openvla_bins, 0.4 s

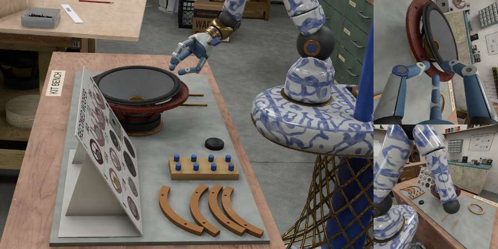R -32 -181 1831, -68 63 -37, -72 -68 17, 28, tips 0 -22 147, 19 11 146, -19 11 146. Base. Camera 796, 7 -90 -43

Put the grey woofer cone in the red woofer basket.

132 124 131 128 128 128 51 128 128 128 128 128 128 128 128 128 128 128 128
